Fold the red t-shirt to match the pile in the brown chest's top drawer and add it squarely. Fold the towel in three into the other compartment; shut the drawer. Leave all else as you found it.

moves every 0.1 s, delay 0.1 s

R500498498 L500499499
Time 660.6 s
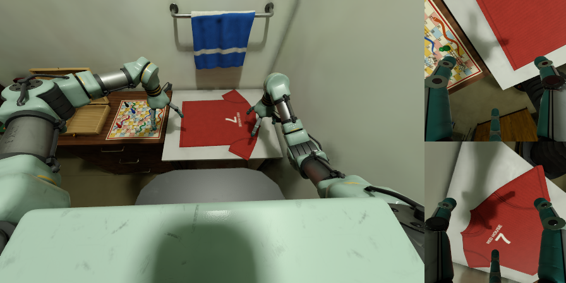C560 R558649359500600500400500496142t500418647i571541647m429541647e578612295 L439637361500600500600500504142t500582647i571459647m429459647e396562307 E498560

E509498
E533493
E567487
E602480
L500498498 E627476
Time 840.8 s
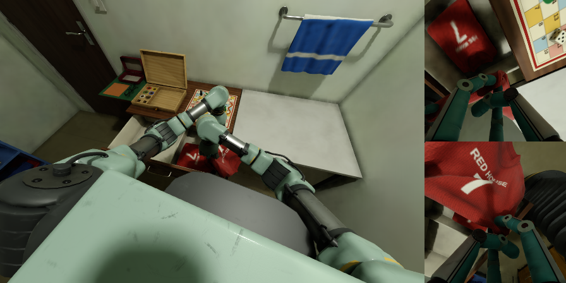C556 R495653330502600508475509404016t500529602i510501644m490500644e551605285 L505653367500600500524500597016t500472602i509498644m490500643e450607324 E522556

Re504512512 Le498512513
Re504511512 Le498511513
Re504510512 L500498499e498510513
Re504509512 Lt500500501e498509513
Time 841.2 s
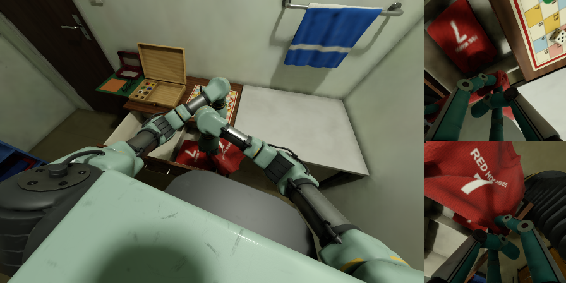C556 R495643330502600508475509404016t500529601i510501644m490500644e552599289 L505643367500600500524500597016t500471601i509498644m490500643e449602327 E522556

Rt500500501e504507511 Le499508512
Re503506510 Le499506510
R500499499e503505508 Le500505508
Re502503506 L500499498
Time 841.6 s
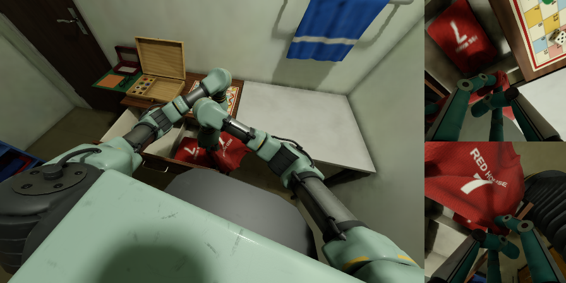C556 R495635330502600508475509404016t500529602i510501644m490500644e554593292 L505635367500600500524500597016t500472602i509498644m490500643e447596331 E522556

Lt500500499
Rt500500499
hold
R501499498
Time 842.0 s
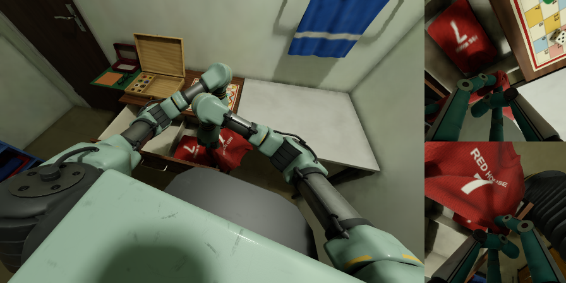C556 R495632330502600508475509404016t500529601i510501644m490500644e554590293 L505632367500600500525500597016t500471601i509498644m490500643e447593332 E522556

hold
Lt500500501
Rt500500501
hold
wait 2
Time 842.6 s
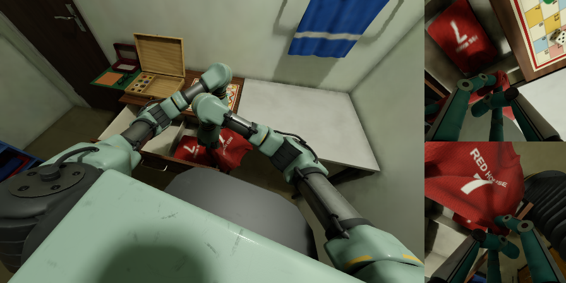C556 R495632330502600508475508404016t500529602i510501644m490500644e554590293 L505633367500600500524500597016t500472602i509498644m490500643e447593332 E522556

Lt500500499
R501499498t500500499 L501498498 B500502499
R502499498 L502498498 B500503499
R503499497 L502498498500499500500 B500504498
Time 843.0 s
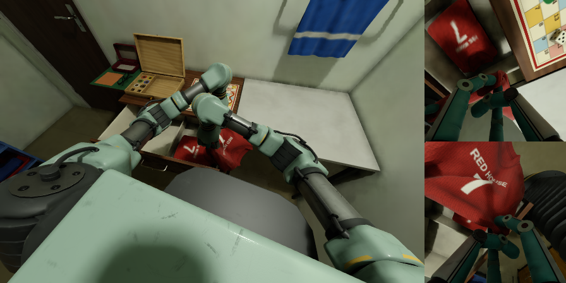C556 R495632330502600508475509404016t500529602i510501644m490500644e554590293 L505633367500600500524500597016t500471601i509498644m490500643e447593332 E522556

R503499497 L503498497 B500504498
R505498496500499500500 L504498496t500500501 B500505498
R506498496t500500501 L505499496 B500506498
R506498496 L505499496 B499507497
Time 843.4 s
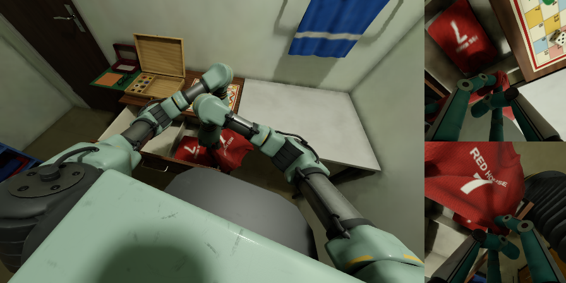C556 R497632329502600508476508403016t500529602i510501644m490500644e556590293 L506632366500600500524500597016t500471602i509498644m490500643e447593332 E522556

R506499496500499500500 L505499496500499500500 B499507496
R507499495 L505498495 B500508496
R508499494 L507498495t500500499 B500509496
R509499495500499500500t500500499 L507498495500499500500 B499510496
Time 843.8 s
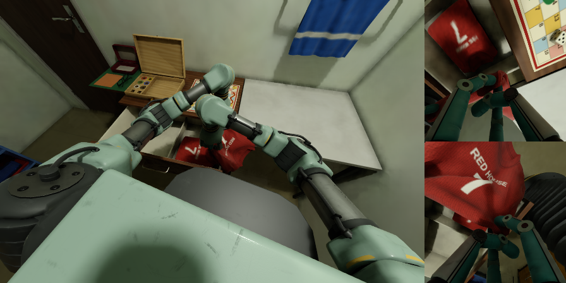C556 R499632328502600508477509403016t500529602i510501644m490500644e558591293 L507632365500600500523500597016t500471602i509498644m490500643e448593332 E522556

R509499495 L507499495 B499510496
R509498494500498500500t500499499 L507498494500498500500 B500511495
R510498493 L508498494 B500512495
R511499494500498500500 L509498494t500500501 B500513494
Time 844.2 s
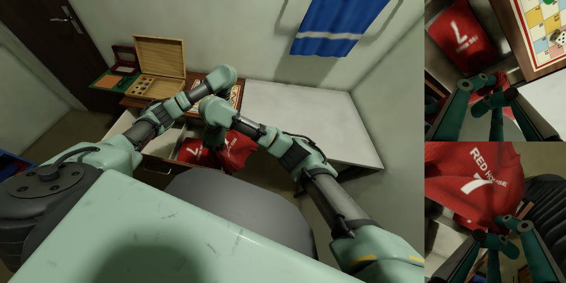C556 R501632327502600508478508403016t500528601i510501644m490500644e561591292 L509633364500600500521500598016t500471601i509498644m490500643e450593332 E522556

R512499493t500500501 L509498494500498500500 B499513494
R512499493500498500500 L510498493 B499513494
R512498492 L511498493 B499514494
R513498492500498500500e513506496 L511498492500498500500 B500515494
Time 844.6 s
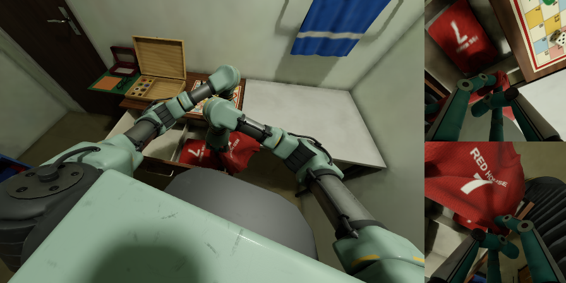C556 R505632325502600508480509402016t500528602i510501644m490500644e565591292 L512632362500600500520500598016t500472603i509498644m490500643e452593332 E522556

R513499493 L511499493t500500499 B500515493
R514499493500498500500t500500499 L511499493500498500500 B499516493
R515499493 L512498493500498500500 B499516493
R515498492500498500500t500500499 L512497492501498500500 B499516493
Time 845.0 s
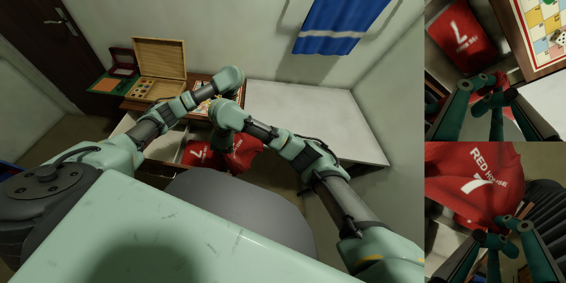C556 R509632323502600508482508402016t500528601i510501644m490500644e569591290 L516632360500600499518501598016t500471602i509498644m490500643e454592332 E522556

R515498492500498500500 L512498492501498500500 B500517492
R516499492500498500500 L513499492500498500500t500500501 B499518492
R515499492500498500500t500500501 L512499493500498500500 B499518492
R515499492500498500500 L512499493500498500500 B499517492
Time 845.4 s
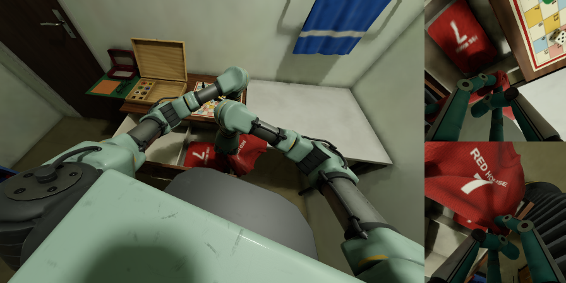C556 R513632321502600508484508402016t500528601i510501644m490500644e574591289 L519632358500600500516500599016t500471602i509498644m490500643e457591332 E522556

R515498492500498500500t500500501 L513498492500498500500 B500517492
R517498492500498500500 L514498492500498500500e515502497 B499518492
R517498492500498500500 L514498493500498500500t500500499 B499519492
R516499492500498500500t500500499 L513498493500498500500t500500498 B499518492
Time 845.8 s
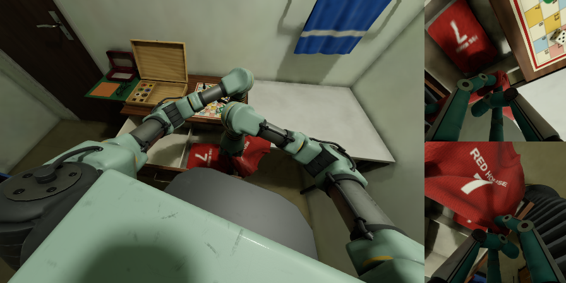C556 R518632319501600508486509401016t500528602i510501644m490500644e579591287 L523632357500600499514501599016t500471602i509498644m491500643e460591332 E522556

R515499492500497500500e514506490 L513498493500497500500 B500518492
R517499493 L514498493t500501500 B500518492
R517499493500498500500 L514498493500498500500t500500501 B499519492
R517499493500498500500 L513499493501498500500 B499518492
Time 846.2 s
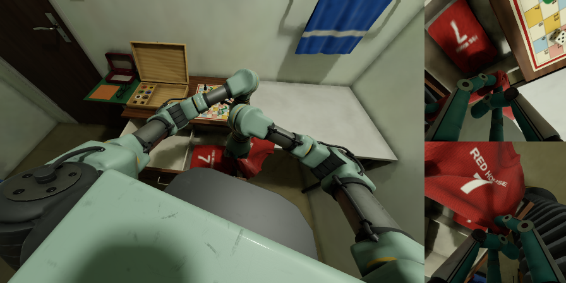C556 R523632317501600508488508401016t500528601i510501644m490500644e583592285 L527632355500600499511501599016t500472601i509498644m491500643e464591331 E522556

R516498492500498500500t500500501 L513498492501498500500t500500501 B499518492
R516498493500498500500 L513498493501498500500 B499518492
R517499494500498500500 L513498493500498500500 B499518492
R515499494500498500500 L513499493500498500500 B500517492
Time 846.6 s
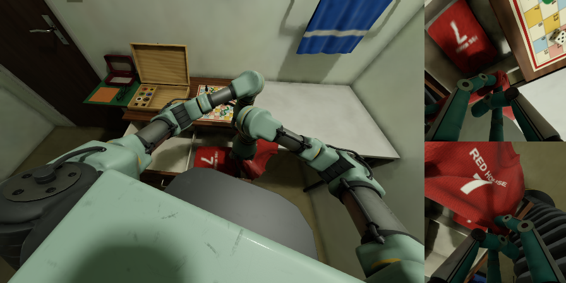C556 R528632316501600509490509401016t500528602i510501644m490500644e588592282 L531632353500600500509500600016t500472602i509498644m491500643e467591331 E522556

R516499494500498500500 L512499494500497500500t500500499 B500517492
R515498494500498500500t500500499 L513499494 B499517493
R515498493500498500500e512505490 L512498494500498500500t500500499 B499517493
R514498493500498500500 L512497494500498500500 B499516493
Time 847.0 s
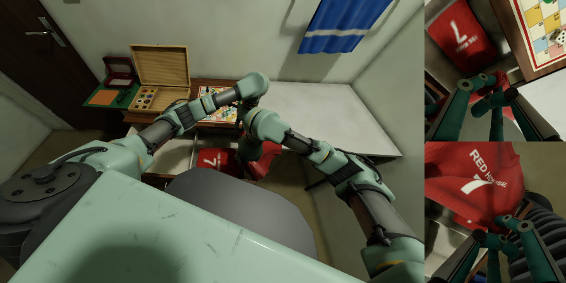C556 R533632314500600509492509401016t500528601i510501644m490500644e593593280 L535632351500600500507500600016t500472601i509498644m491500643e471590330 E522556

R514499494500498500500 L511498494500498500500 B500515493
R514499495500498500500 L512498495500498500500t500500501 B500515493
R514499495500498500500t500500501 L512499495 B499515493
R513499495 L510499495500498500500t500500501 B499514494
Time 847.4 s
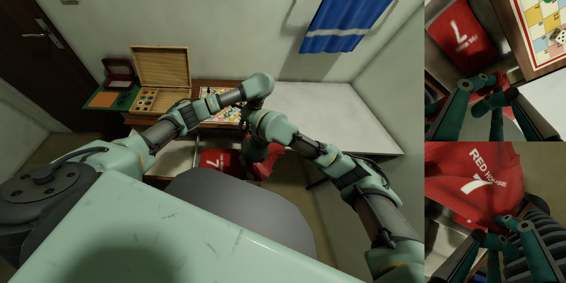C556 R537632312500600508495508401016t500528601i510501644m490500644e596594277 L539632350499600500505501600016t500472602i509498644m491500643e474590330 E522556

R512498495500498500500 L509498494 B499513494
R512498495 L509498495 B500513494
R512499496500498500500 L510498495500498500500t500500499e512502494 B500513494
R511499496t500500499 L509499496 B500512495
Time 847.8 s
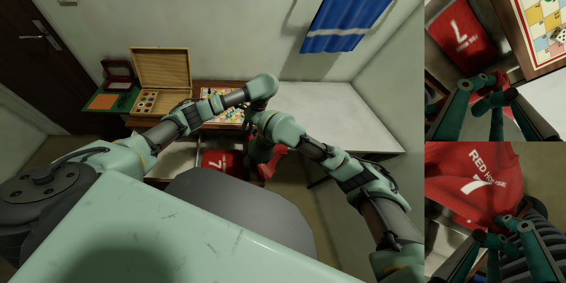C556 R541632311500600508496508400016t500528602i510501644m490500644e599594274 L542632349499600500503500600016t500472602i509498644m491500643e477589329 E522556

R510499497 L508499496 B499511495
R509498496500499500500 L507498496 B499510496
R508498496 L507498496501499500500 B500510496
R508498496500499500500 L506498497t500500501 B500509496
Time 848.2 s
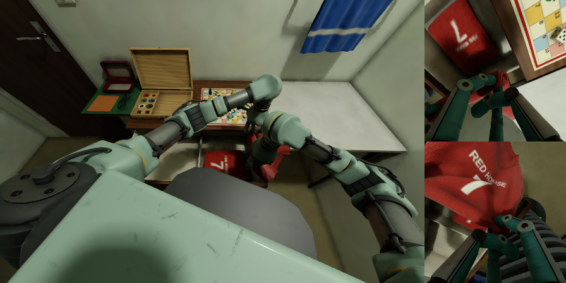C556 R544632311500600508498508400016t500528601i510501644m490500644e602594272 L545632348499600500502500600016t500472601i509498644m491500643e480590328 E522556

R507499498500499500500t500500501 L506499497500499500500 B500508496
R507499497 L505498497500499500500 B499507497
R506499497 L505498497 B499507497
R505499497500499500500 L504498497500499499500 B500506497
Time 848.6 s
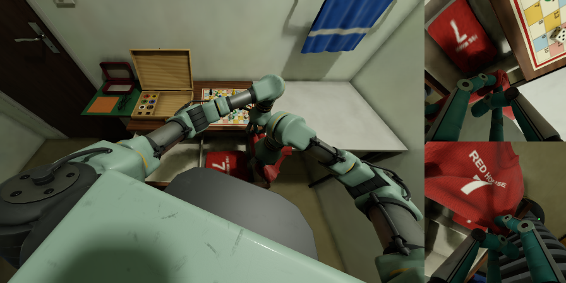C556 R546632310500600508499508400016t500528602i510501644m490500644e603594270 L546632348499600500501500600016t500472602i509498644m491500643e481589327 E522556

R504499498 L503498498t500500499 B500505498
R504499499t500500499 L503499498 B500504499
L502499498500499500500t500500499 B500503499
R502498498 B500502499
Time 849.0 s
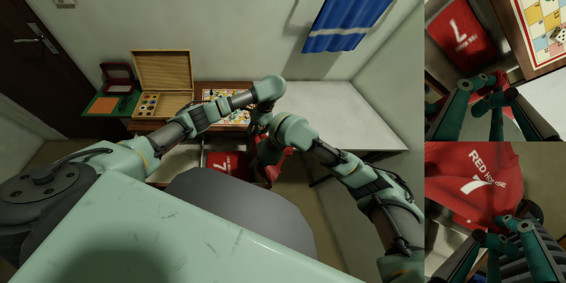C556 R548632310500600508499508400016t500528601i510501644m490500644e605594269 L548632347500600499500501600016t500472601i509498644m491500643e482589327 E522556

hold
L500498499t500500501
Rt500500501
Lt500500501
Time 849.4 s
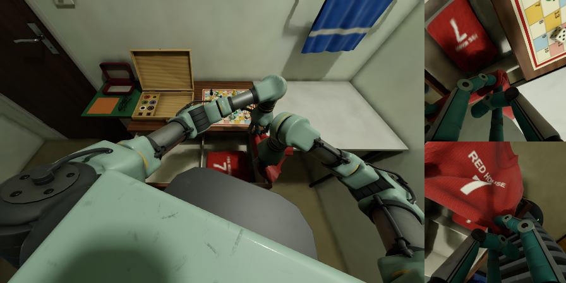C556 R548632309500600508499508400016t500528601i510501644m490500644e605594269 L548632347500600500499500600016t500472602i509498644m491500643e483589327 E522556

hold
hold
Lt500500499
Rt500500499
hold
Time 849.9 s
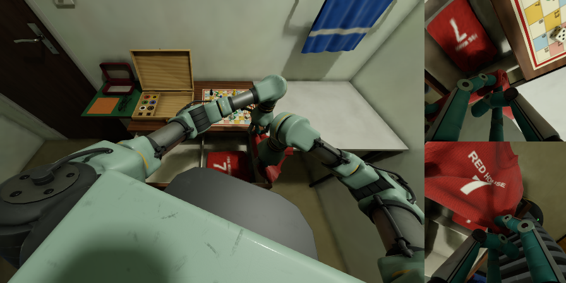C556 R548632309500600508499508400016t500528601i510501644m490500644e605594269 L548632347500600500499500600016t500472601i509498644m491500643e483589327 E522556

Rt500500499
hold
Rt500500501 Lt500500501
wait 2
E494501
E475504
Lt500500499 E452507
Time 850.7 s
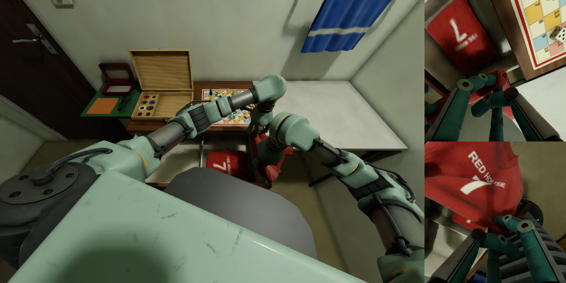C556 R546632311499600508502508400016t500528602i510501644m490500644e604594272 L545632349500600500497500600016t500472602i509498644m491500643e480589327 E520556

Rt500500499 E442508
E453507
hold
hold
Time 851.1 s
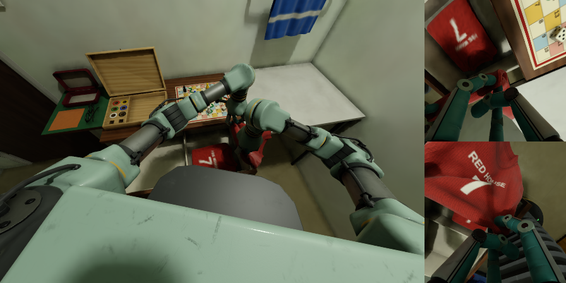C558 R528631319498600508522508403016t500528601i510501644m490500644e593593293 L520631356500600500477500597016t500472601i509498644m491500643e461588321 E509558

Lt500500501
Rt500500501
hold
hold
R496501498 L496501498
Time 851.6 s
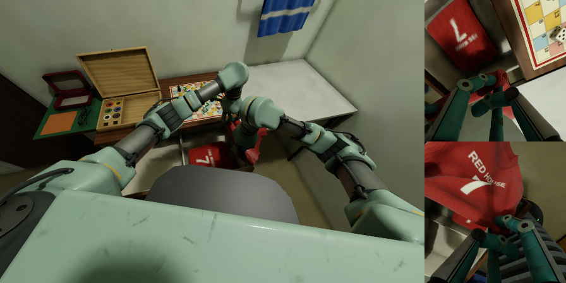C558 R527631320498600508523508403016t500528602i510501644m490500644e592593294 L518631356500600500476500597016t500472602i509498644m491500643e460588321 E508558

R492504497500500499500 L492504497500499499500t500500499
R489507496t500500499 L489506496500498499500
R488508496 L487507496
R488508496501500499500t500500499 L487507496501498499500
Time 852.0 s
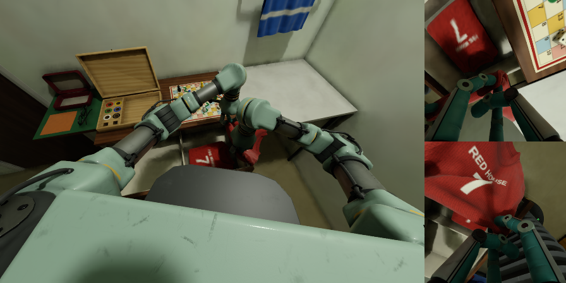C558 R525633319498600508523508403016t500528601i510501644m490500644e590594295 L516633356501600500474501597016t500472601i509498644m491500643e457590320 E508558

R487508496501500499500 L487508496501498499500
R487508496t500500501 L487508496500497499500t500500501
R488508496501500499500 L487508496500497499500
R488508496 L488507496
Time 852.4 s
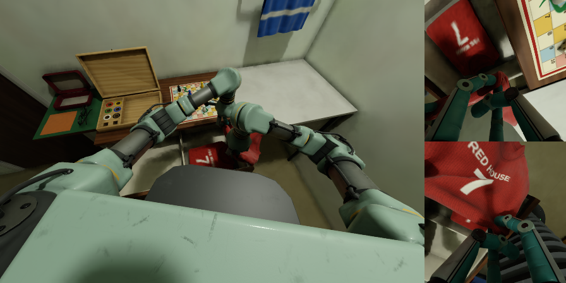C558 R521636318499600509523508403016t500528602i510501644m490500644e586597295 L512636355502600500472500596016t500472602i509498644m491500643e452593319 E508558

R487507496500500499500 L487508496500498499500
R487507496500500498500 L487508496500498499500
R487508496 L487507496500498498500t500500499
R488508496t500500499 L488507496501498498500
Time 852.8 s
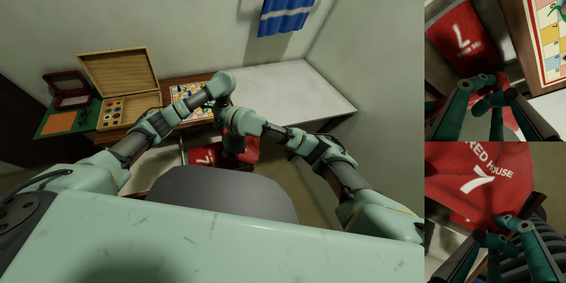C558 R518639317501600509524508403016t500528602i510501644m490500644e582598296 L508639354503600500470501595016t500472602i509498644m491500643e448596318 E508558

R488508496501500499500 L488508496501498499500
R488508496e486511497 L488508495500498499500
R488508496501499499500e486511497 L488508496500498499500
R488508496e486511497 L487508496500498499500t500500501
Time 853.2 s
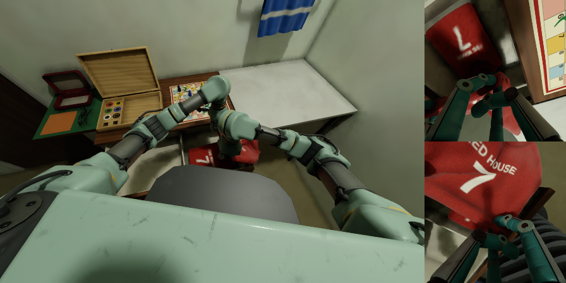C558 R514642316502600509524508403016t500528601i510501644m490500644e579601295 L505642353504600501468501595016t500472601i509498644m491500643e444599316 E508558

R488507496t500500501e486509498 L488508496500498499500
R488507496500500499500 L488507496500497499500
R488508496 L488507496
R488508496501500499500 L488508496501498499500
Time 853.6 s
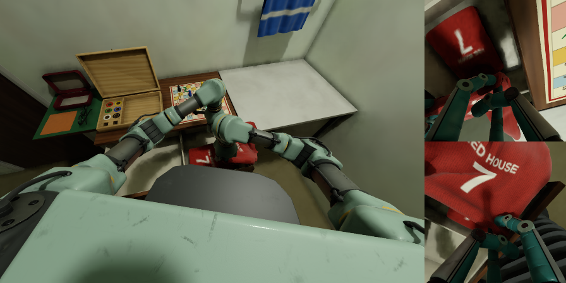C558 R511644315503600509524508403016t500528602i510501644m490500644e575603295 L501644352505600501465501594016t500472602i509499644m491500643e441601315 E508558

R488508496501500499500 L488508496501498499500t500500499
R488508496t500500499 L487508496501498499500
R488508496500500498500 L488508496500497499500e491511491
R488508496 L488507496
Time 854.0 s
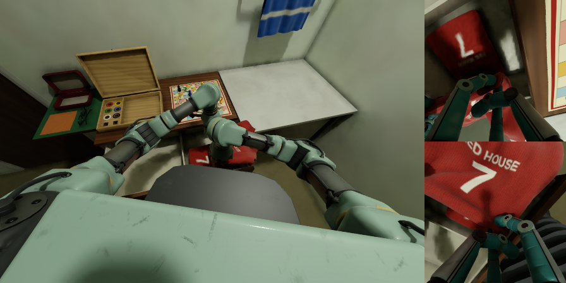C558 R507647315504599510524509403016t500528601i510501644m490500644e571605295 L498647351506600501463501593016t500472601i509499644m491500643e437604312 E508558

R488508496 L488508496500498499500
R488508496501500499500 L488508496500498499500t500500501
R488508496t500500501 L488508496500498498500
R488508496501500499500 L488508496500498499500
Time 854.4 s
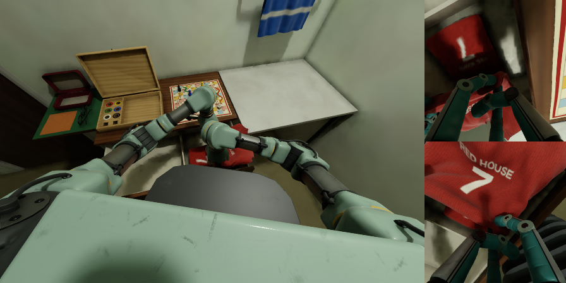C558 R503650314506599510525508403016t500528601i510501644m490500644e567606294 L494650350508600501461502592016t500472602i509499644m490500643e434606310 E508558

R488507496e486509494 L488507496501498499500
R488508496501500499500 L489508496501498499500
R489508496 L489508496t500500499
R490509496501500499500t500500499 L490509496
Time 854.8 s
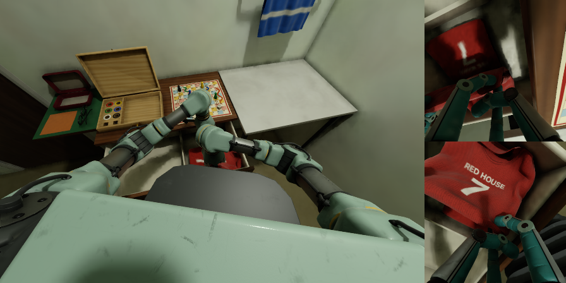C558 R500653313507599511525509403016t500528602i510501644m490500644e563609293 L491653350509600502459502591016t500472602i509499644m490500644e430609307 E508558

R490509497 L490509496500500499500
R490509496500500498500t500500499 L490509496500500498500
R490509496 L490509497
R490509496t500500501 L490509497501500498500t500500501
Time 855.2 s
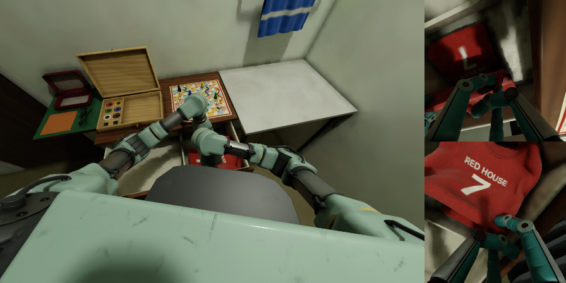C558 R497656312508599511525509404016t500528601i510501644m490500644e559611292 L487656349510599502459502591016t500472601i509499644m490500644e427611305 E508558

R490509496501500499500 L490509496
R491509497501500499500 L490509496501500499500
R490509496 L490509496
R490509496501500498500 L490509496500500499500
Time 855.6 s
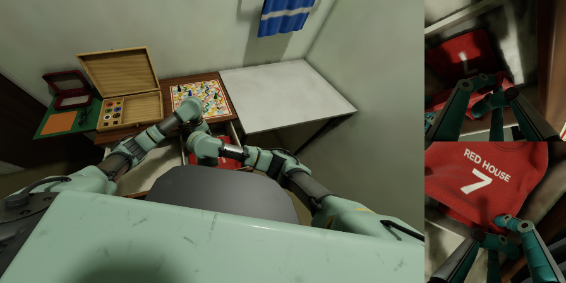C558 R494660311509599511525509404016t500528602i510501644m490500644e555613290 L484660348512599503459502591016t500472602i509499644m490500644e424613302 E508558

R490509496e486508493 L490508497500500499500t500500499
R490508497t500500499e486508493 L490509496500500498500
R491508497500500499500e488507492 L491508496
R494506497 L493506497501500499500
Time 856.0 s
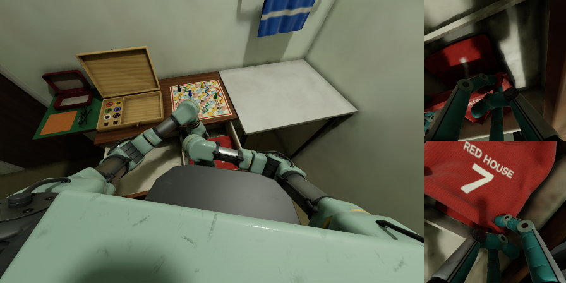C558 R490663311511599512525509404016t500528601i510501644m490500644e551615288 L481663347513599503459503591016t500472601i509499644m490500644e422614299 E508558

hold
Lt500500501
Rt500500501
hold
hold
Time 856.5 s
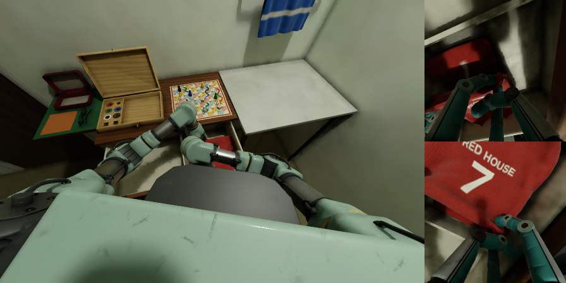C558 R490664310511599512525508404016t500528602i510501644m490500644e550616287 L480664347514599503459502591016t500472602i509499644m490500644e421615298 E508558

hold
Lt500500499
R500498499t500500499
R499500498 L499500499
R497501498 L497501498
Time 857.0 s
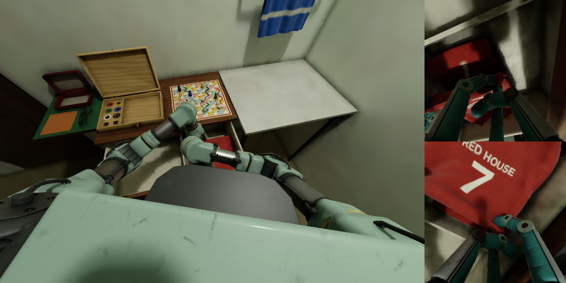C558 R489664310511599512525508404016t500528602i510501644m490500644e550616287 L480664347514599503459502591016t500472601i509499644m490500644e421615298 E508558

R496503497501500499500 L496503497500500499500
R495503497 L495503497t500500501
R494503496t500500501 L495503497
R494503497 L494503497e498505494
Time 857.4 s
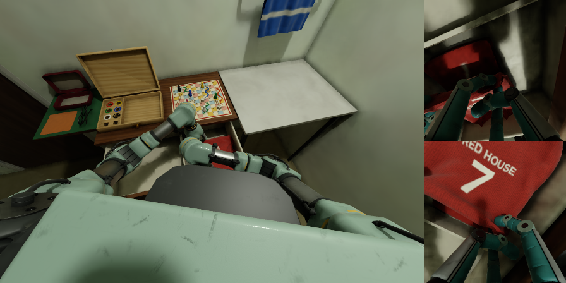C558 R488665310512599512525509404016t500528601i510501644m490500644e548616286 L479665347514599503460503591016t500472602i509499644m490500644e419616297 E508558

R494503497 L495503497
R495503497500499499500 L495504496
R495503496 L495503497501500499500t500500499
R495504496t500500499 L494504497
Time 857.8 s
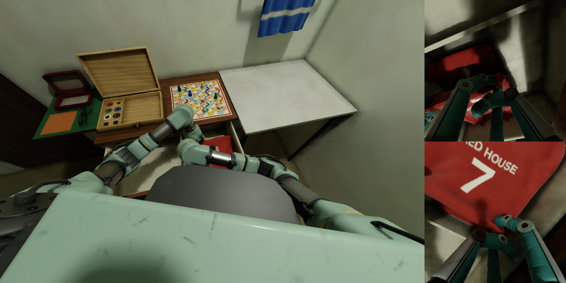C558 R486666309513598512526509404016t500528602i510501644m490500644e546617286 L477666346515599503460503591016t500472602i509499644m490500644e419617295 E508558

R494504497 L494504497
R494504497 L495503497
R494503497501500499500 L495503497
R495503496 L494503497500500499500t500500501
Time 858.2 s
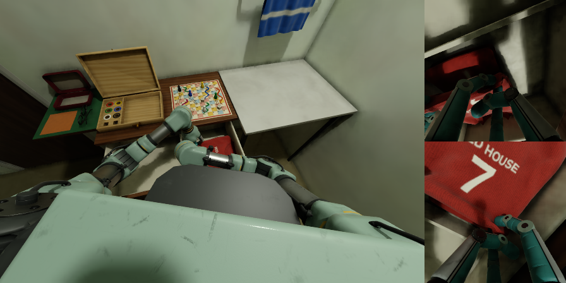C558 R484668309513598512526508404016t500528601i510501644m490500644e544617285 L475668345516599504460503591016t500472601i509499644m490500644e417618293 E508558

R495503496t500500501 L494504497
R495503497 L494504496
R495504497 L495503496
R494503497 L495503497
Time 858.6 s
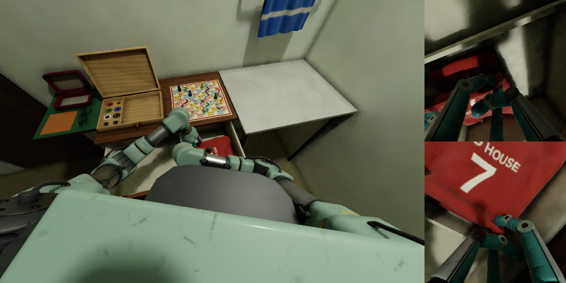C558 R483669308514598513526509404016t500528602i510501644m490500644e542618284 L473670345516599504460503591016t500472602i509499644m490500644e415618291 E508558

R494503497 L495503497t500500499
R494503497t500500499 L494503497t500500498
R494504497 L494503497t500500499
R495504497t500500499 L494503498
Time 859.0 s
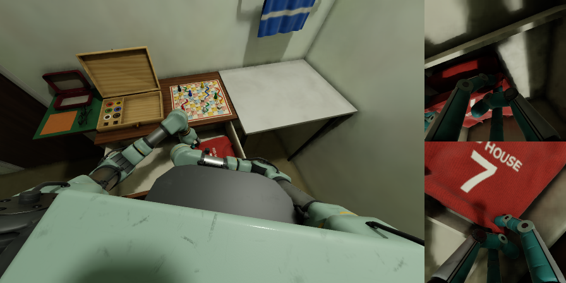C558 R481671307514598513526509404016t500528602i510501644m490500644e540618284 L472671344517599504460503591016t500472601i509499644m490500644e414618290 E508558

R495503498 L494503498t500500501
R495503498 L494504498t500500501
R494503498t500500501 L494504497t500500501
R494503497500500500500 L494503497
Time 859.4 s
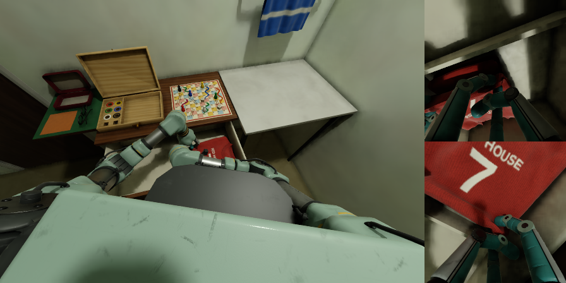C558 R479672307514598513526509404016t500528601i510501644m490500644e539618283 L470672344516599504460503591016t500471602i509499644m490500644e413619289 E508558

R494503497t500500501 L494503497
R494503497 L494503497
R495503498 Lt500500499
Rt500500499 L497501498
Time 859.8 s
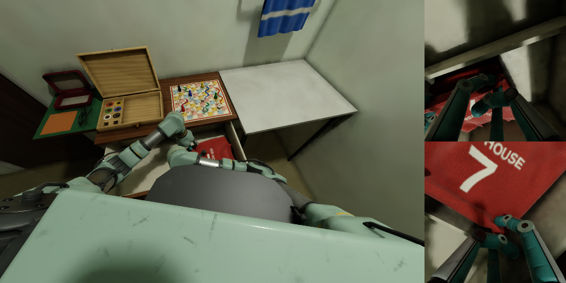C558 R477674306515598513526509404016t500528602i510501644m490500644e536618282 L468674343517599504460503591016t500472602i509499644m490500644e411619288 E508558

L499500499
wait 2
Lt500500501
Rt500500501
hold
